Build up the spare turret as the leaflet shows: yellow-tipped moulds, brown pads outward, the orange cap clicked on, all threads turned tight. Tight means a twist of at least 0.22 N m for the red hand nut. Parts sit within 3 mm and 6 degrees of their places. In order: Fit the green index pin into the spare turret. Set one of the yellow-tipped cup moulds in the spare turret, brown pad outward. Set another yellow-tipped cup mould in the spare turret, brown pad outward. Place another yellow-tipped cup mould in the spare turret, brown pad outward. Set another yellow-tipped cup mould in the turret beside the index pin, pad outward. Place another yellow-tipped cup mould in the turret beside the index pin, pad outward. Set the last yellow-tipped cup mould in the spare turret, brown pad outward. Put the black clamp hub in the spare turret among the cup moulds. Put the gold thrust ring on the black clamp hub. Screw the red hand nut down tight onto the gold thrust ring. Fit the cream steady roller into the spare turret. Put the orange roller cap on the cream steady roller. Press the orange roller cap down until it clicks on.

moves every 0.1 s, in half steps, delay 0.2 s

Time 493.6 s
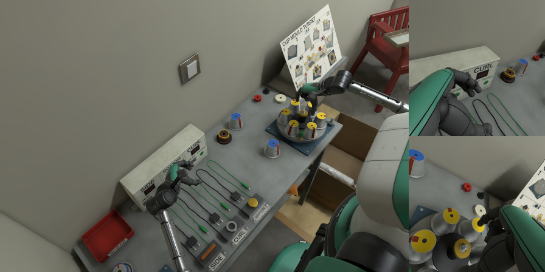C550 R583711462499600499452500588050t515502624i515591626m506544574r490540566l478539560e668680400 L470706382561571535551499414054t515488625i524419626m507419625r490460566l478461559e488686268

R459488545493530516500i500498500m500500501r499500500l501500500
R457494547495532518500t500505500i500496500e471470541
R459502547497532520500i500496500m500500501r500500501e471476535
R461508547499532520500t500501500i500499500e467492529
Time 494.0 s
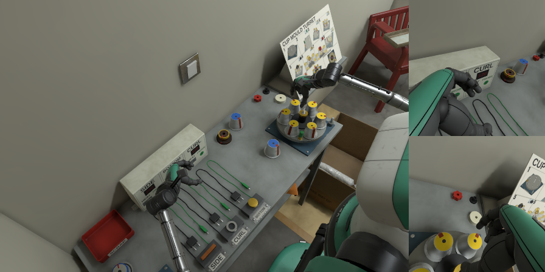C550 R575708471488599496470501596041t515508624i515585626m506544574r490540566l479539560e663676408 L470706382561571535551499414054t515488625i524419626m507419625r490460566l478461559e488686268

R463516545499532520500t500505500i500494500m500500498r500500499l500500498
R461520543499534520500t500499500i500499500m500500499r500500499l500500499
R461524541501534520500t500504500i500495500m500500499
R461526539503532518500t500499500i500501500m500500501r500500501l500500501
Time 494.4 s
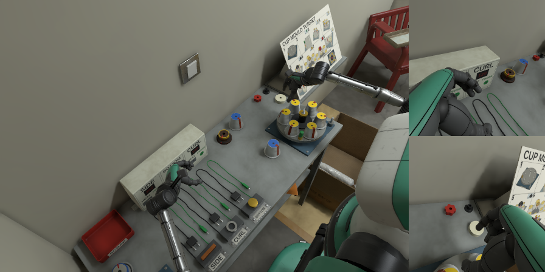C550 R566710481473596498494500600035t515513624i515581626m506544574r490540566l479539559e656674414 L470706382561571535551499414054t515488625i524419626m507419625r490460566l478461559e488686268

R463530539505532518500
R465534539505532520500t500499500
R465540537505532520500
R465544537507532518500
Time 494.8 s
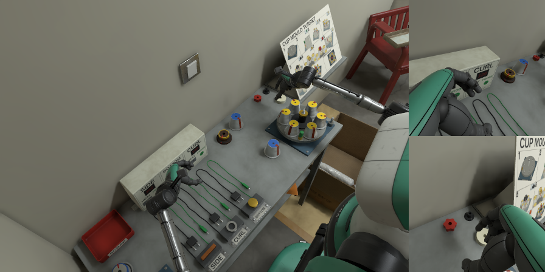C550 R558716489461592507517500598035t515512624i515581626m506544574r490540566l478539560e645683415 L470706382561571535551499414054t515488625i524419626m507419625r490460566l478461559e488686268

R463548537509534518500
R465550537509532518500
R467548533508528516500
R473544529508526512500
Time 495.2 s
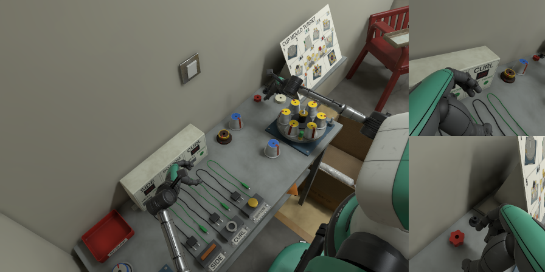C550 R550725498452585521540500592035t515512624i515581626m506544574r490540566l478539560e632692413 L470706382561571535551499414054t515488625i524419626m507419625r490460566l478461559e488686268

R483534521506520510500
R490524514504514506500
R496512506
hold
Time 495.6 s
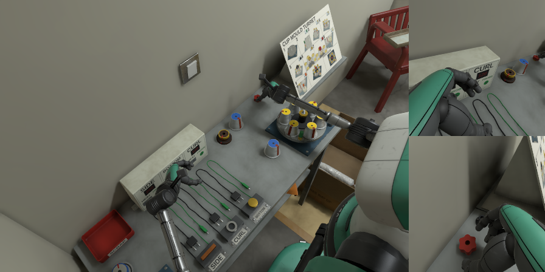C550 R545733504450580533554500584035t515512624i515581626m506544574r490540566l478539560e620696411 L470706382561571535551499414054t515488625i524419626m507419625r490460566l478461559e488686268

hold
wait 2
R498504504
R496510508500500502500
R492518514
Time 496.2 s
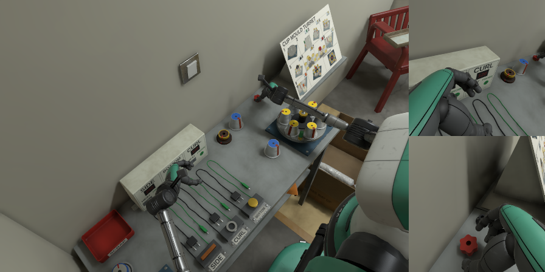C550 R544734504450580534556499583035t515512624i515581626m506544574r490540566l478539560e618697411 L470706382561571535551499414054t515488625i524419626m507419625r490460566l478461559e488686268

R493524516
R492528514
R496528510t500503500i500497500
R498522504t500505500i500495500
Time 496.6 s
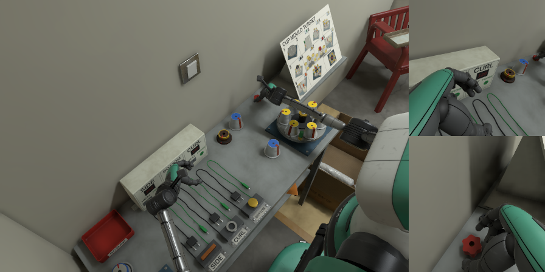C550 R543737507449579534555500583035t515512624i515581626m506544574r490540566l478539560e615696411 L470706382561571535551499414054t515488625i524419626m507419625r490460566l478461559e488686268

R500516502t500505500
R500508500t500504500i500495500
Rt500504500i500494500
Rt500504500i500494500
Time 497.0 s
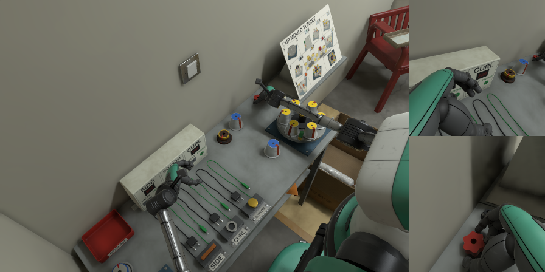C550 R542742508449579534555500583029t515516624i515577626m506544574r490540566l478539560e612696410 L470706382561571535551499414054t515488625i524419626m507419625r490460566l478461559e488686268

Rt500504500i500494500
Rt500504500i500494500
Rt500503499i500495499
Rt501512498i502488497m500500498r500500498l501501498
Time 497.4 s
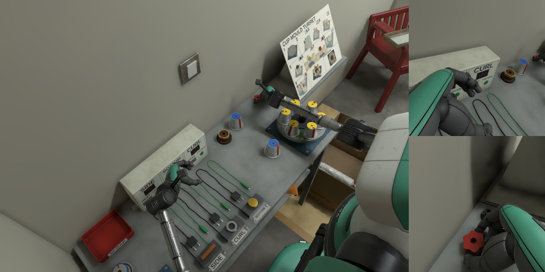C550 R542743508449579534555500583023t515520625i515572626m506544574r490540566l478539560e612697410 L470706382561571535551499414054t515488625i524419626m507419625r490460566l478461559e488686268

Rt502520495i503481494m500500497r500500497
Rt502523495i503480494m500500497l501500497
Rt502523494i503479494m500500497r500500497l501500497
R500496500m500500497r500500497
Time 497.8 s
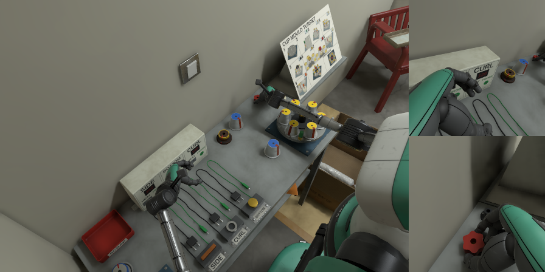C550 R542743508449579534556500583020t515521624i516569625m506544573r490540565l479540558e612697410 L470706382561571535551499414054t515488625i524419626m507419625r490460566l478461559e488686268

R502486498500498502500m500500497r500500497l500500498
R508472494500496502500m500500497r500500497l500500498e526496505
R519456481500494500500e548496505
R529442469500492500500m500500497r500501497l500501498
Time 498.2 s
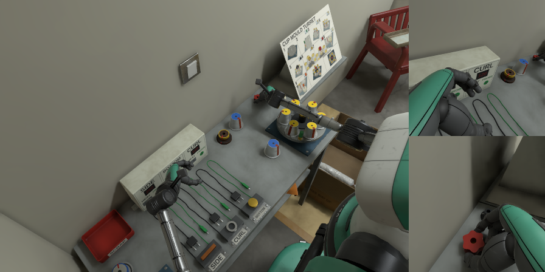C550 R542742508449579534555500583019t515522624i517569626m506544569r490540561l479539555e613697410 L470706382561571535551499414054t515488625i524419626m507419625r490460566l478461559e488686268

R539434457500490500500
R546428449500488500500m500500497r500501498l500501498
R554428442500486500500
R556434438500486500500m500501498r500501499l500501499e604470493
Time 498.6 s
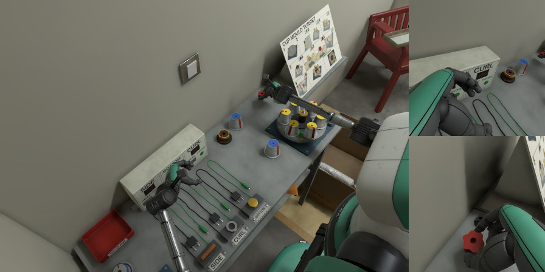C550 R548731502447579531551500586019t515522624i517569626m507544566r490541558l479540553e626696410 L470706382561571535551499414054t515488625i524419626m507419625r490460566l478461559e488686268

R560440434500484500500
R562446430498484500500
R562452428498484500500r499501499l500501499
R564460426500484500500
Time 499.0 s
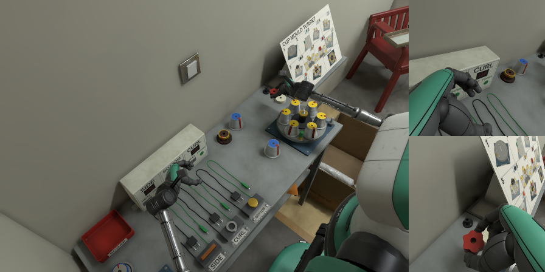C550 R559717490444579527542499591020t515522624i517569626m506545563r490542557l478541551e647691408 L470706382561571535551499414054t515488625i524419626m507419625r490460566l478461559e488686268

R566472424500484500500
R568482424498486500500
R562496432500488498500
R554508444500490498500
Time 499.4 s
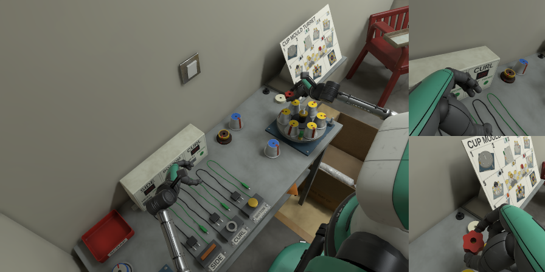C550 R572708474441578520532500595020t515522624i517569626m506545563r490542556l478542551e665687398 L470706382561571535551499414054t515488625i524419626m507419625r490460566l478461559e488686268

R537516463500492500500e530502439
R523518477500494500500
R510512490
hold
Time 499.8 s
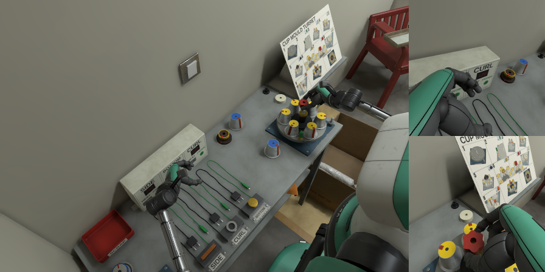C550 R583709462440579515525500597020t515522624i517569626m506545563r490542556l478542551e674689382 L470706382561571535551499414054t515488625i524419626m507419625r490460566l478461559e488686268

Rt503522494r500501500
hold
R500500500
R500502500498500500500
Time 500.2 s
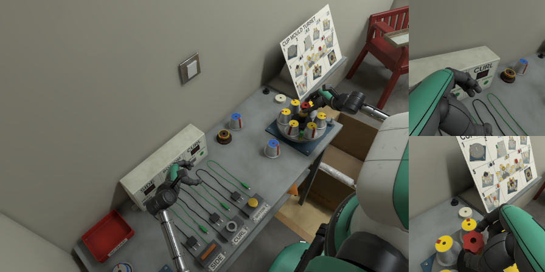C550 R584711460440579515523500597020t515522624i517569626m506545563r490543556l478542551e675689379 L470706382561571535551499414054t515488625i524419626m507419625r490460566l478461559e488686268

R500506500498500498500
R500508500
R500510500
R500512498
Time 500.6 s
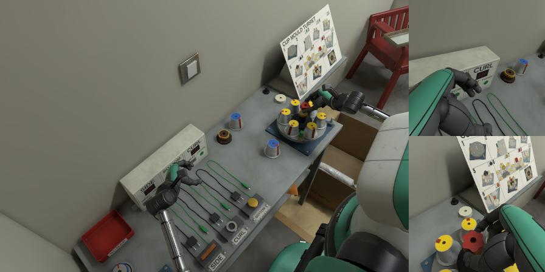C550 R584711460441579514523500597020t516522624i517569626m506545563r490543556l478542551e675689380 L470706382561571535551499414054t515488625i524419626m507419625r490460566l478461559e488685268

R500512498
R500512500
R500510500
hold
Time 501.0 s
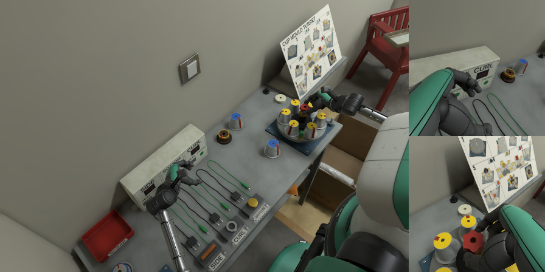C550 R584714460441580514523500597020t516522624i517569626m506545563r490543556l478542551e675690379 L470706382561571535551499414054t515488625i524419626m507419625r490460566l478461559e488685268

hold
R500500500
hold
Rt502520495i501479494
R500500500498506494500t502519495i501481494
R498498500496512488500t502517496i501482495
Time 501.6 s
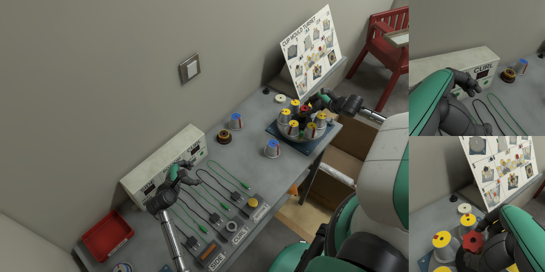C550 R584715460441580514523500597020t516522624i517569626m506545563r490543556l478542551e675690379 L470706382561571535551499414054t515488625i524419626m507419625r490460566l478461559e488685268

R496498498493516482500i502483495
R496498498491516476500t501516497i502484496
R494496500489516474500
R494496500489516474500t501515497i502484496e474470575
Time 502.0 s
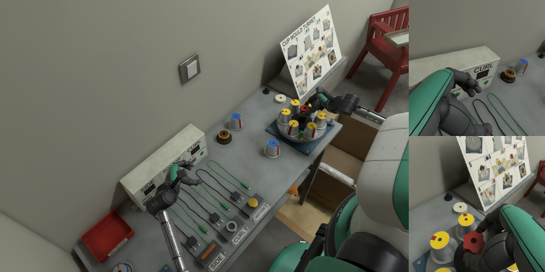C550 R584715460448584516530500595020t516522624i515569625m506545563r490543556l478542551e673690383 L470706382561571535551499414054t515488625i524419626m507419625r490460566l478461559e488685268

R494498500489516474500i502485496
R496498500487516474500
R496496500487516474500
R494496500485516474500
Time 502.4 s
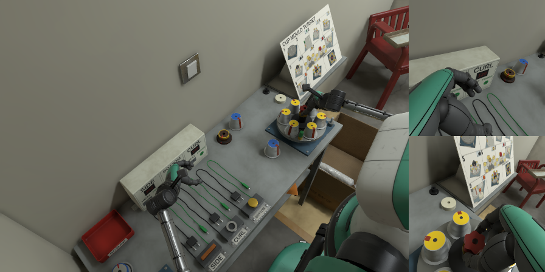C550 R584715460466593515541500591020t516522624i514569625m506545563r490543556l478542551e667684398 L471706382561571535551499414054t515488625i524419626m507419625r490460566l478461559e488686268

R496496502485516476500
R496496502485516476500
R496496502485516476500
R494496502485518478500t499515497e443504530
